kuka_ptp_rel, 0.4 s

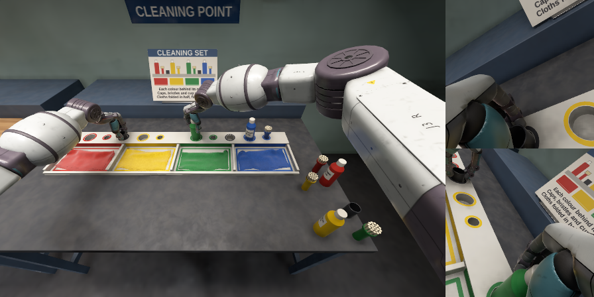R joints 117 10 -115 70 84 -34 28, 871 150 111, 0 0 -100, 76 65 0, 43, tips 21 25 153, 30 88 154, 6 88 155. L joints 75 54 -50 70 53 -55 25, 871 554 64, 0 0 -100, -98 -20 0, 32, tips 21 -31 153, 30 -83 155, 5 -84 155. Torso joints 474. Base. Head 0 46. Camera 200 0 636, 70 0 -72, 0 -100 0

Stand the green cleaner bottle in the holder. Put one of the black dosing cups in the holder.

R: PTP_REL {A1 -0.02, A2 -0.02, A3 0.01, A4 -0.05, A5 0.03, A6 -0.01, A7 -0.04}
R: GRIP(47.3)
R: SET_thumb({thumb_x -0.2, thumb_y -6.6, thumb_z 0.1})
R: SET_index({index_x 0.4, index_y 5.6, index_z 0.2})
R: SET_middle({middle_x -0.1, middle_y 5.0, middle_z 0.3})
L: PTP_REL {A1 0.01, A2 -0.02, A3 0.00, A4 -0.05, A5 0.02, A6 0.01, A7 -0.03}
L: GRIP(37.1)
L: SET_thumb({thumb_x -0.1, thumb_y 6.6, thumb_z 0.3})
L: SET_index({index_x 0.3, index_y -5.8, index_z 0.2})
L: SET_middle({middle_x -0.2, middle_y -5.0, middle_z 0.3})
